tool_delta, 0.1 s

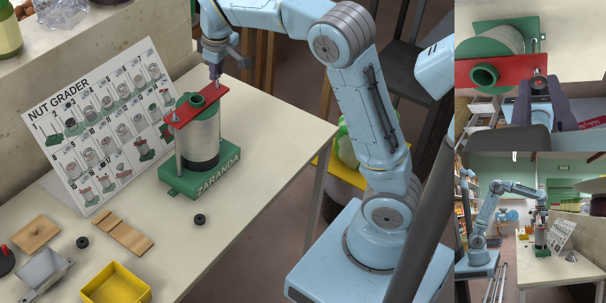R -32 813 1097, -5 100 4, 50 -1 86, 20. Base. Camera 1091, 0 70 71, 100 0 0

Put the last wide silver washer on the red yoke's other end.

R497499505499506500480 B500500500
